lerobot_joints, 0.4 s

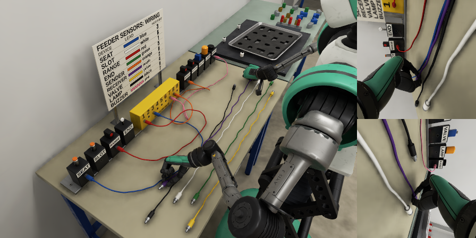R joints 10 75 -55 111 -10 -66 56, 375 -462 13, 4 -71 -70, 100 5 1, 1, tips 15 36 124, 16 60 125, 7 44 71, -10 40 62, -21 40 56. L joints 8 58 -51 115 -17 -75 43, 390 339 13, 12 69 -71, -99 17 0, 1, tips 15 -36 123, 16 -60 125, 6 -44 69, -10 -40 61, -21 -40 55. Torso joints 385. Base. Camera 55 764 840, 40 -61 -69, -84 -55 -1
{"right_j1.pos": 9.8, "right_j2.pos": 74.5, "right_j3.pos": -54.6, "right_j4.pos": 111.2, "right_j5.pos": -10.4, "right_j6.pos": -66.1, "right_j7.pos": 56.4, "right_grip.pos": 1, "right_thumb_x.pos": 14.8, "right_thumb_y.pos": 35.8, "right_thumb_z.pos": 123.5, "right_index_x.pos": 15.8, "right_index_y.pos": 60.1, "right_index_z.pos": 125.2, "right_middle_x.pos": 6.5, "right_middle_y.pos": 43.6, "right_middle_z.pos": 70.5, "right_ring_x.pos": -9.8, "right_ring_y.pos": 40.0, "right_ring_z.pos": 61.9, "right_little_x.pos": -20.8, "right_little_y.pos": 39.6, "right_little_z.pos": 56.0, "left_j1.pos": 8.4, "left_j2.pos": 58.1, "left_j3.pos": -51.4, "left_j4.pos": 115.5, "left_j5.pos": -17.0, "left_j6.pos": -75.4, "left_j7.pos": 42.6, "left_grip.pos": 1, "left_thumb_x.pos": 14.9, "left_thumb_y.pos": -35.7, "left_thumb_z.pos": 123.2, "left_index_x.pos": 15.8, "left_index_y.pos": -59.9, "left_index_z.pos": 124.6, "left_middle_x.pos": 6.2, "left_middle_y.pos": -44.1, "left_middle_z.pos": 68.7, "left_ring_x.pos": -9.6, "left_ring_y.pos": -40.1, "left_ring_z.pos": 61.1, "left_little_x.pos": -20.7, "left_little_y.pos": -40.0, "left_little_z.pos": 54.9, "t1.pos": 385.3, "forward.pos": 0.0, "left.pos": 0.0, "turn_left.pos": 0.0}

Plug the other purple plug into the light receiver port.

{"right_j1.pos": 10.0, "right_j2.pos": 77.7, "right_j3.pos": -53.6, "right_j4.pos": 114.9, "right_j5.pos": -7.7, "right_j6.pos": -67.2, "right_j7.pos": 55.6, "right_grip.pos": 0, "right_thumb_x.pos": 15.8, "right_thumb_y.pos": 41.7, "right_thumb_z.pos": 121.6, "right_index_x.pos": 16.8, "right_index_y.pos": 52.9, "right_index_z.pos": 123.1, "right_middle_x.pos": 6.6, "right_middle_y.pos": 43.5, "right_middle_z.pos": 66.6, "right_ring_x.pos": -9.7, "right_ring_y.pos": 40.9, "right_ring_z.pos": 57.4, "right_little_x.pos": -20.9, "right_little_y.pos": 39.9, "right_little_z.pos": 53.2, "left_j1.pos": 8.5, "left_j2.pos": 60.2, "left_j3.pos": -50.0, "left_j4.pos": 119.0, "left_j5.pos": -14.7, "left_j6.pos": -77.0, "left_j7.pos": 41.3, "left_grip.pos": 0, "left_thumb_x.pos": 16.0, "left_thumb_y.pos": -40.6, "left_thumb_z.pos": 122.2, "left_index_x.pos": 17.0, "left_index_y.pos": -54.8, "left_index_z.pos": 123.6, "left_middle_x.pos": 6.3, "left_middle_y.pos": -44.2, "left_middle_z.pos": 63.8, "left_ring_x.pos": -9.5, "left_ring_y.pos": -41.0, "left_ring_z.pos": 57.4, "left_little_x.pos": -21.0, "left_little_y.pos": -40.8, "left_little_z.pos": 51.8, "t1.pos": 385.3, "forward.pos": 0.0, "left.pos": 0.0, "turn_left.pos": 0.0}
